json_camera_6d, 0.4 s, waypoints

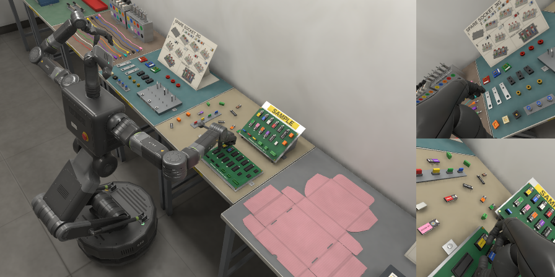R 79 42 1817, -5 71 70, 55 -57 61, 11, tips 18 28 106, 18 66 107, 7 43 74, -9 40 66, -21 39 59. L -605 -528 2063, -5 71 70, -70 48 -53, 96, tips 15 12 123, 21 -106 124, 4 -106 125, -13 -107 122, -28 -104 102. Base. Camera 1346, 5 -71 -70
{"right": {"position": [0.079, 0.042, 1.817], "rotation": [-0.832, -0.419, 0.365, 0.553, -0.568, 0.609], "gripper": 0.011, "thumb": [0.018, 0.028, 0.106], "index": [0.018, 0.066, 0.107], "middle": [0.007, 0.043, 0.074], "ring": [-0.009, 0.040, 0.066], "little": [-0.021, 0.039, 0.059]}, "left": {"position": [-0.605, -0.528, 2.063], "rotation": [0.712, 0.519, -0.473, -0.700, 0.480, -0.529], "gripper": 0.096, "thumb": [0.015, 0.012, 0.123], "index": [0.021, -0.106, 0.124], "middle": [0.004, -0.106, 0.125], "ring": [-0.013, -0.107, 0.122], "little": [-0.028, -0.104, 0.102]}, "base": [0.000, 0.000, 0.000]}

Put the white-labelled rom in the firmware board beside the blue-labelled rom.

{"right": {"position": [-0.003, 0.032, 1.822], "rotation": [-0.999, -0.033, -0.042, -0.006, -0.705, 0.710], "gripper": 0.012, "thumb": [0.018, 0.028, 0.107], "index": [0.018, 0.066, 0.108], "middle": [0.007, 0.043, 0.074], "ring": [-0.010, 0.040, 0.066], "little": [-0.021, 0.039, 0.059]}, "left": {"position": [-0.605, -0.528, 2.063], "rotation": [0.712, 0.519, -0.473, -0.700, 0.479, -0.529], "gripper": 0.096, "thumb": [0.015, 0.012, 0.123], "index": [0.021, -0.106, 0.124], "middle": [0.004, -0.106, 0.125], "ring": [-0.013, -0.107, 0.122], "little": [-0.028, -0.104, 0.102]}, "base": [0.000, 0.000, 0.000]}
